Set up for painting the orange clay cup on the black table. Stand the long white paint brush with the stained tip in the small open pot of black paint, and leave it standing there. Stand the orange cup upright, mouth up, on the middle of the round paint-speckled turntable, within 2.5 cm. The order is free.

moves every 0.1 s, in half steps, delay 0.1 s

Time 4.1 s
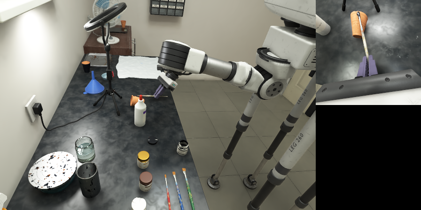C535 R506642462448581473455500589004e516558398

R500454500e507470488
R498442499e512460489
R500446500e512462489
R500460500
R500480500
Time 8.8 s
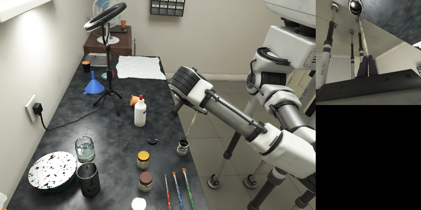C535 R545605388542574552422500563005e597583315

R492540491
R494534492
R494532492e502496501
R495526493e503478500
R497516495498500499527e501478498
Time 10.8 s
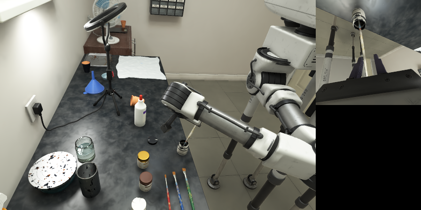C535 R541612384543574551423501564034e597582315

R464442549489514504500
R465450575486518504504
R467460592486520504500e387440535
R465470598486520504505e386440545
R462480598485522506500
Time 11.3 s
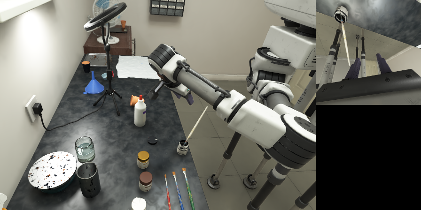C535 R532599401547581536433506574052e575569320

R456490599485524506505
R450506597485524506500
R446518593484524507505
R442534585484522507500
R437544578484522507505e409490602
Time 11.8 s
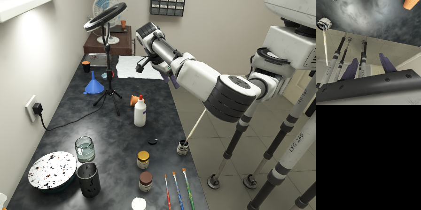C535 R520599426548587513450514585062e544558340

R435558571485522506500
R435564565485522506504
R434572560485522506500
R432576556486520507504
R435576552486520507500e456524599
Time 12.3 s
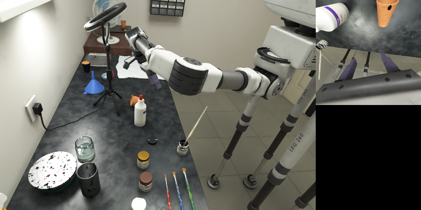C535 R506613442545589494465524591071e524560368

R440570546488518505500e467502598
R455554535491514505500e480496577
R466536521493508505500e487504552
R482520509e494510523
Re499502504
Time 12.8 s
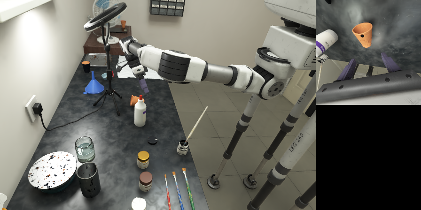C535 R493628453540589479477532592075e516563390

hold
hold
hold
hold
R492510494500502500497
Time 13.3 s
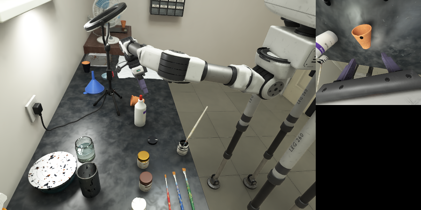C535 R492629454539590479477532592075e516563390

R482522487500502500489
R468538479
R462546473498500499488
R462546473
R468536479
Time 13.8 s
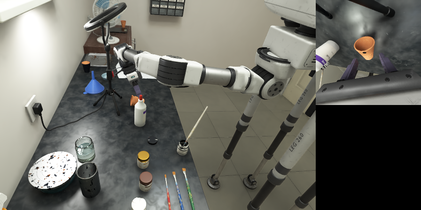C535 R485636449540589478478533592063e515568391

R479524485
R488514493
hold
R498502499
hold
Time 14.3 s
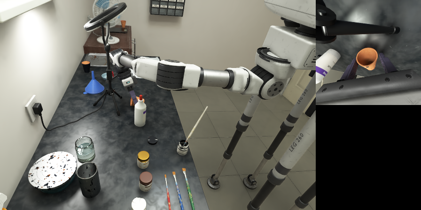C535 R481641446540589478478533592063e515572392

R500500500500500500483
hold
hold
hold
hold
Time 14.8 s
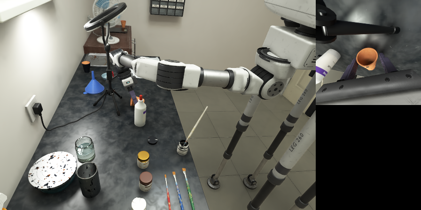C535 R481641446540589478478533592059e515572392

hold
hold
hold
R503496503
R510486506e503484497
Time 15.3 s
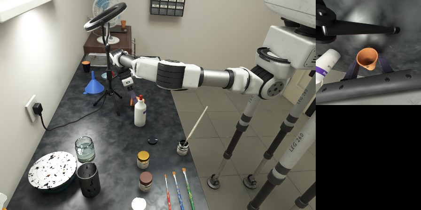C535 R481641446540589478478533592051e515572392

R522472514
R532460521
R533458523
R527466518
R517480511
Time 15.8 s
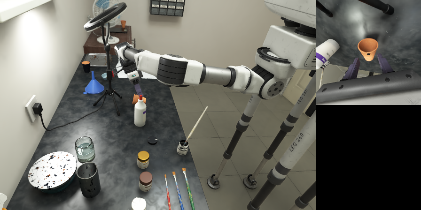C535 R488633450539589478478533592052e516567391

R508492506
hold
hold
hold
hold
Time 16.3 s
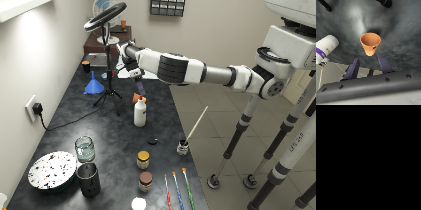C535 R489631452540589478478533592052e516566391

R500500500500500500504
hold
R500500500502500501522
R504500501503504500500
R506498502504510495500
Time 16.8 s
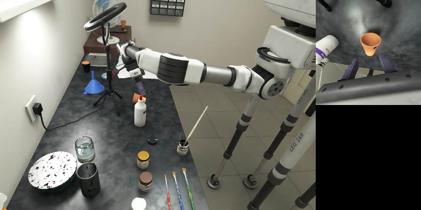C535 R489631452539589478478532592067e516566390

R508502506508516491500
R503510505511520491500e498510506
R490524499511518491500
R477534494506514492495
R469540490504508495500
